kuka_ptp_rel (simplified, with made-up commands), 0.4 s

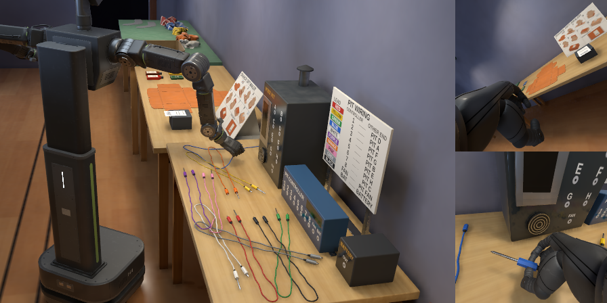R joints 36 93 -111 92 -18 -39 -149, 241 -660 40, 56 -4 -83, -12 -99 -3, 3, tips 14 27 90, 16 47 92, 5 38 53, -8 36 47, -18 35 43. L joints 76 128 -105 131 143 -19 -74, 300 402 247, 32 -14 -94, -85 40 -35, 13, tips 14 -21 91, 14 -58 91, 5 -37 62, -9 -34 56, -18 -33 50. Torso joints 836. Base. Camera -1698 -1346 994, 85 32 -42, 38 -92 5

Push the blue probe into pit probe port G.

R: PTP_REL {A1 2.37, A2 12.28, A3 -1.43, A4 8.21, A5 7.18, A6 5.28, A7 8.60}
R: GRIP(0.0)
R: SET_thumb({thumb_x 2.0, thumb_y 6.6, thumb_z -4.0})
R: SET_index({index_x 2.3, index_y -6.1, index_z -4.9})
L: PTP_REL {A1 -0.05, A2 0.04, A3 0.09, A4 0.04, A5 0.00, A6 -0.02, A7 0.05}
L: GRIP(13.3)
